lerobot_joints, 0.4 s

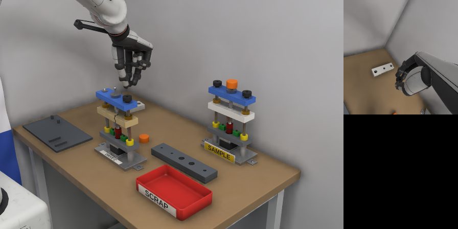R joints -17 28 95 -3 24 -10, 720 233 159, -1 0 -100, 95 32 -1, 13, tips 20 51 176, 34 84 178, 8 86 178, -15 61 79, -31 59 72. Torso joints 531. Base. Camera -166 -754 651, 67 61 -42, 66 -75 -1
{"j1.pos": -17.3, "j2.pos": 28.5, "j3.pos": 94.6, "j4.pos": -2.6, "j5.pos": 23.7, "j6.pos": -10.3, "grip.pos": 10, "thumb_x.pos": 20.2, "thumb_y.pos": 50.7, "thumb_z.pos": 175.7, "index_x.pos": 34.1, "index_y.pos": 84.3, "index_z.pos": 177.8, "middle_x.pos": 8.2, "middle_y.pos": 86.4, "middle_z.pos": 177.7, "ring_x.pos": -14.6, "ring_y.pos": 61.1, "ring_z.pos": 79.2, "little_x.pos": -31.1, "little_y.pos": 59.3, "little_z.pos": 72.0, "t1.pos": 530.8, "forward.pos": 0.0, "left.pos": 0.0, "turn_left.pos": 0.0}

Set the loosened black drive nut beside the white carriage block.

{"j1.pos": -20.6, "j2.pos": 31.8, "j3.pos": 94.8, "j4.pos": -32.6, "j5.pos": 22.3, "j6.pos": 31.7, "grip.pos": 0, "thumb_x.pos": 22.1, "thumb_y.pos": 71.8, "thumb_z.pos": 168.7, "index_x.pos": 31.6, "index_y.pos": 72.2, "index_z.pos": 173.7, "middle_x.pos": 8.2, "middle_y.pos": 76.2, "middle_z.pos": 173.6, "ring_x.pos": -15.0, "ring_y.pos": 61.5, "ring_z.pos": 78.8, "little_x.pos": -30.4, "little_y.pos": 59.2, "little_z.pos": 72.0, "t1.pos": 530.7, "forward.pos": -0.1, "left.pos": 0.0, "turn_left.pos": 0.0}
